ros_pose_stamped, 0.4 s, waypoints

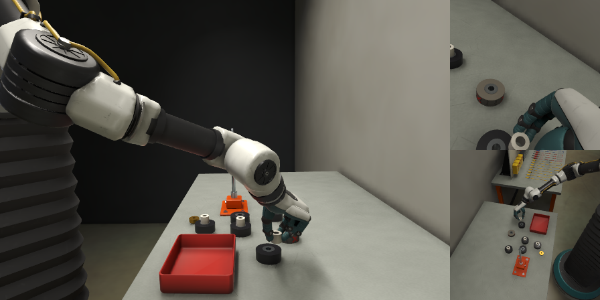R 371 -556 70, 13 32 -94, 92 -39 0, 16, tips 15 30 124, 24 61 126, 7 60 125, -10 43 56, -22 42 51. Base. Camera -146 -886 344, 73 67 -14, 67 -74 -3
pose: {position: {x: 0.3714, y: -0.5563, z: 0.0701}, orientation: {x: -0.822, y: -0.542, z: -0.146, w: 0.098}}
gripper: {position: 0.0159}
thumb: {thumb_x: 0.0154, thumb_y: 0.0296, thumb_z: 0.1242}
index: {index_x: 0.0240, index_y: 0.0609, index_z: 0.1263}
middle: {middle_x: 0.0066, middle_y: 0.0602, middle_z: 0.1250}
ring: {ring_x: -0.0099, ring_y: 0.0432, ring_z: 0.0558}
little: {little_x: -0.0217, little_y: 0.0417, little_z: 0.0505}
base: {forward: 0.0000, left: 0.0000, turn_left: 0.000}

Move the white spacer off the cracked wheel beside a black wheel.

pose: {position: {x: 0.3747, y: -0.5480, z: 0.0643}, orientation: {x: -0.822, y: -0.541, z: -0.146, w: 0.098}}
gripper: {position: 0.0011}
thumb: {thumb_x: 0.0174, thumb_y: 0.0407, thumb_z: 0.1212}
index: {index_x: 0.0224, index_y: 0.0525, index_z: 0.1238}
middle: {middle_x: 0.0064, middle_y: 0.0566, middle_z: 0.1236}
ring: {ring_x: -0.0100, ring_y: 0.0434, ring_z: 0.0556}
little: {little_x: -0.0210, little_y: 0.0409, little_z: 0.0512}
base: {forward: 0.0001, left: 0.0000, turn_left: 0.000}
